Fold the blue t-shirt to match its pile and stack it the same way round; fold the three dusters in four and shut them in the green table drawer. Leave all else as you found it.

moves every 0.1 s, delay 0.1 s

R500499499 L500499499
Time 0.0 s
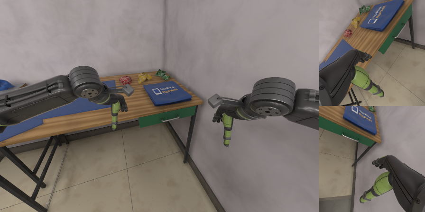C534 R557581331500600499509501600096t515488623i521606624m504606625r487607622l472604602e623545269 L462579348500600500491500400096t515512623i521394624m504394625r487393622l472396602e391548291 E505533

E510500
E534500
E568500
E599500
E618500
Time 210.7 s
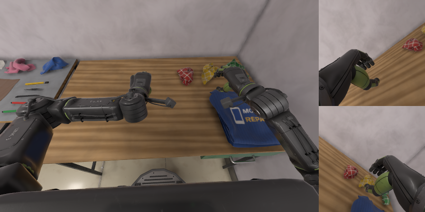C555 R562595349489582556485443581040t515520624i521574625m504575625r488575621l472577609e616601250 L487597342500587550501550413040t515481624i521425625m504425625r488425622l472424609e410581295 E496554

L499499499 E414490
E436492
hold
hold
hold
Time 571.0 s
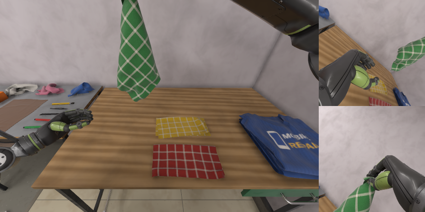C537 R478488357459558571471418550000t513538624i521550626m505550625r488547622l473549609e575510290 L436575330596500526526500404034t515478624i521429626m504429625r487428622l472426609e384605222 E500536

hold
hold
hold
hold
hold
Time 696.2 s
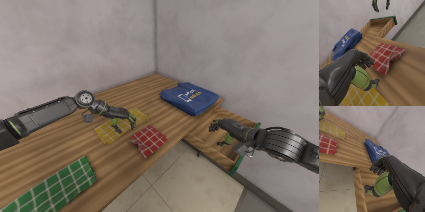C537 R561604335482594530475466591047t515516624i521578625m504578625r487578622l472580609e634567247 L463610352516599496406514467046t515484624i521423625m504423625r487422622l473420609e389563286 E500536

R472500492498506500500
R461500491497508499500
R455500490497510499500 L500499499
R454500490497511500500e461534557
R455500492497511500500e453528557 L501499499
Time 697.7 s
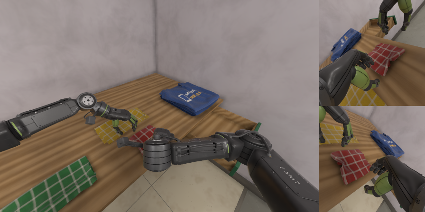C537 R497611327496598519522482596047t515516624i521578625m504578625r487578622l472580609e571582306 L465612351516599496406514467046t515484624i521423625m504423625r487422622l473420609e390564286 E500536

R472517502498506501500e468486506 L503510497
R482511502498504501500e479491503 L503506497
R492504501e490496501 L502502498
hold
hold
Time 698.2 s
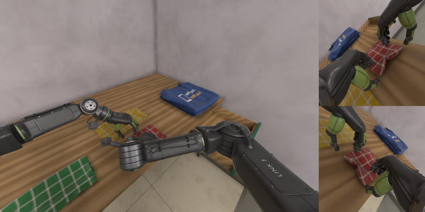C537 R486618328497599516530486594047t515516624i521578625m504578625r487578622l472580609e557575309 L466617350516599496406514467046t515484624i521423625m504423625r487422622l473420609e390566286 E500536

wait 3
R501498498 L500498499
hold
R501499499
hold
hold
R500504500e498499500 L504503496
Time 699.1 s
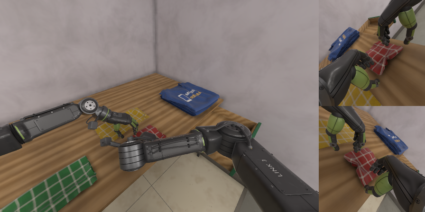C537 R486618328496599516530486594047t515516624i521578625m504578625r487578622l472580609e557575309 L465617350516599496406514467046t515484624i521423625m504423625r487422622l473420609e390566286 E500536

R498508500e498496501 L506508494
R498510500e498496501 L506511494
R500511500e498499500 L504511497
R501510500e499500500 L502511498
R501508500 L501509499
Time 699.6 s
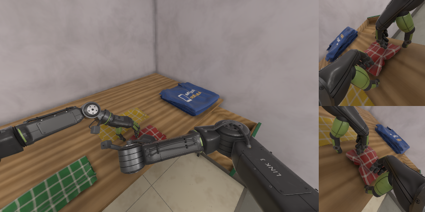C537 R485622328497599516530486594047t515516624i521578625m504578625r487578622l472580609e556574309 L467621348516599496406514467046t515484624i521423625m504423625r487422622l473420609e390568286 E500536

R501504499 L501504499
R501501499
L501499499
hold
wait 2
R501501499 L501501499
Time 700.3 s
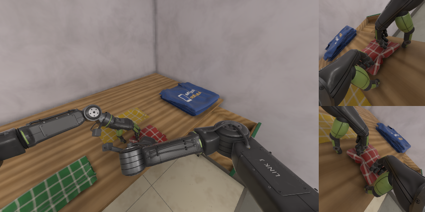C537 R485625328496599516530486594047t515516624i521578625m504578625r487578622l472580609e556575309 L468624348516599496407514467046t515484624i521423625m504423625r487422622l473420609e391569286 E500536

R501504499 L501503499
R500505500 L501504499
L501505499
R501504500 L501504499r501500499
R502503500t502499501
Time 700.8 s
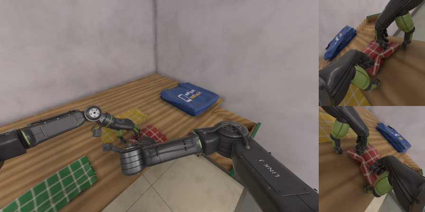C536 R485626329496599516530486594046t514517624i521578625m504578625r487578622l472580609e556575310 L467624349516599497407514467046t515484624i521423625m504423625r487422622l473420609e391569286 E500536

hold
R501502500 L501503499
Lt499500501
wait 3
Rt501505500i500495500m500495500r500495500l500494500 Lt499495500i500505500m500505500r499504500l500505500
L501503499
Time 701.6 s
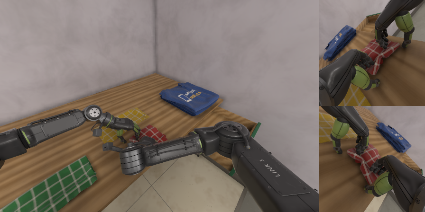C536 R485625329496599516530486594046t514517624i521577625m504578625r487578622l472579609e556575310 L467624349515599496406513467046t515483625i521423625m504423625r488422621l473420609e391569286 E500536

Ri500495500m500495500r500495500l500495500 Li500505500m500505500r500504500l500505500
R501502500t501505500i500495500m500495500r500495500l500495500 L501502499t500494500i500505500m500505500r500504500l500505500
Ri500495500m500495500r500495500l500495500 Li500505500m500505500r500504500l500505500
Rt500505500i500495500m500495500r500495500l500495500 Lt500494500i500505500m500505500r500504500l500505500
Rt500505500i500495500m500495500r500495500l501495500 Lt500493500i500505500m500506500r500504500l500505500
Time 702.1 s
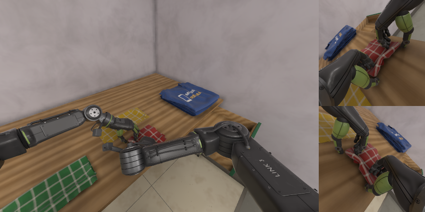C536 R485625328496599516530486594033t515521624i521569625m504569625r487569622l472570609e556575309 L467624349515599496406513467033t515479625i521432625m504431626r487429621l472429609e391569286 E500536

Rt500505500i500495500m500495500r500495500l501495500 Lt500493499i500505500m500506500r500504500l500505500
Rt500506500i500495500m500495500r500495500l500495500 Lt500493499i500505500m500506500r500504500l500505500
Rt500506500i500495500m500495500r500495500l500495500 Lt500494500i500505500m500506500r500504500l500505500
Rt500506500i500495500m500495500r500495500l500495500 L501502499i500505500m500506500r500504500l500505500
Rt500506500i500495500m500495500r500495500l500495500 Lt499495500i500506500m500506499r500504500l500505500
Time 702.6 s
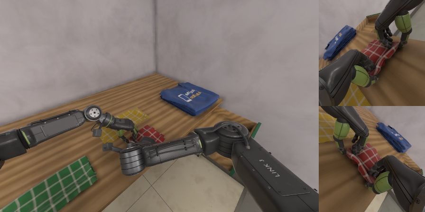C537 R485626328496599516530486594020t515527625i521561625m504561625r487561622l472562609e556575309 L467625349516599496406514467017t516471625i521439626m504439626r487436621l472437609e391569286 E500536

Rt500506500i500495500m500495500r500495500l500495500 Lt499494499i500506499m500507499r500504500l500505500
R501502499t500507500i500495500m500495500r500495500l500495500 Lt499493499i500506499m500506499r500504500l500505500
Rt500507500i500494500m500494500r500495500l500495500 Lt499494500i500506500m500505500r500504500l500505500
Rt500507500i500494500m500497500r500494500l500495500 L501502498t500495500m500506500r500504500l500505500
R501503498t500507499i500493499m500500499r500494500l500495500 Lt500494500i500506500m500506500r500504500l501505500
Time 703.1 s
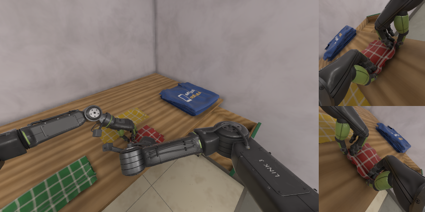C537 R485626329496599517530485594005t515535625i521554626m504556626r487553622l472554609e556575309 L468625349516599496407514467004t515465625i521446626m504447626r487442621l472445609e391569286 E500536

Rt500508499i500493498r500495500l500496500 L500503498t500492499i500506498m500502499r500504500l501505500
Rt500509499 Lt500491499r500504500
Rt500511497i500493498m500498500 Lt501487496i499507498m501505498r500508500
Rt502525489i498484494m500494498 Lt503472488i498514494m501510496
Rt504538479i497476489m501489496 Lt505459478i497523489m502514493
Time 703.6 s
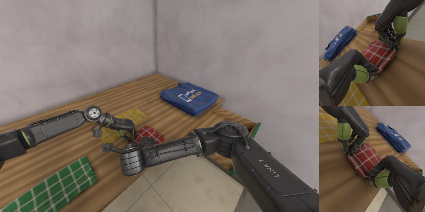C536 R485626329496599517530485594001t516539626i521552626m504557625r487547622l472549609e556575309 L468625349516599497407514467000t515463626i521449626m504448626r487450622l473451609e391570286 E500536

Rt506543475i498473487m501488495 Lt506456475i497526487m502514493
Rt507543475m501490495 Lm503513493
R501503499
Li496527486m503513493
hold
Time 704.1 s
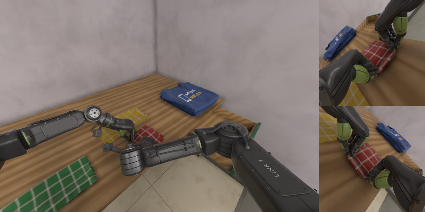C536 R485626329496599517530485594000t515540625i521552626m505553624r487547622l472549609e556576309 L468625349516599497407514467000t516462625i522448626m504450626r487453621l473451609e391570286 E500536

hold
Rm500491496
hold
hold
R501503498t506542475
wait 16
R502500499 L500500499
R502497499 L500496499
R502491499499501500500 L501491499m500514492
